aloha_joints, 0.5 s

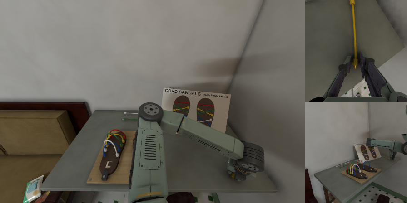R joints -12 97 98 125 109 71 -88, 543 -368 23, 24 -27 -93, -50 -86 12, 23. Torso joints 618. Base. Camera 245 6 608, 84 6 -54, 7 -100 0
[-0.212, 1.687, 1.703, 2.174, 1.900, 1.242, -1.539, 0.19, 0.618, 0.000, 0.000, 0.000]

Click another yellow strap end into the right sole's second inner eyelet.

[-0.224, 1.712, 1.659, 2.174, 1.851, 1.258, -1.517, 0.19, 0.618, 0.000, 0.000, 0.000]
